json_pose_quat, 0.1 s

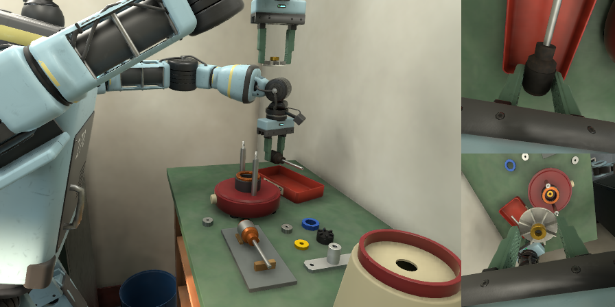R 516 -1 386, 0 0 -100, -100 8 0, 51. L 614 190 85, 1 0 -100, -96 -30 0, 37. Base. Camera 221 -727 399, 25 92 -30, 97 -25 3
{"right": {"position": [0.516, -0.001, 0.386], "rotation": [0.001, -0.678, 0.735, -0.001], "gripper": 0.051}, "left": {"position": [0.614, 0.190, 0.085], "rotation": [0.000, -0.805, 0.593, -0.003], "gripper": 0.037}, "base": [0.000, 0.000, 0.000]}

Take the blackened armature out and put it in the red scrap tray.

{"right": {"position": [0.517, -0.002, 0.385], "gripper": 0.042}, "left": {"position": [0.620, 0.174, 0.062], "rotation": [-0.002, -0.805, 0.593, -0.003], "gripper": 0.027}}
